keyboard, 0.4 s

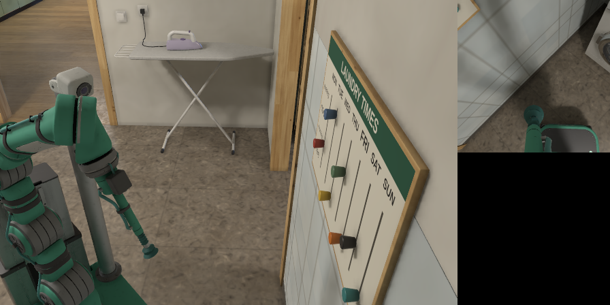R -157 610 553, 35 93 -14, -60 11 -79, 40. Camera 1897, 0 55 84, 100 0 0

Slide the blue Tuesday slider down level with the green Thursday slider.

> d56 r11 w57 k5 q5 l11
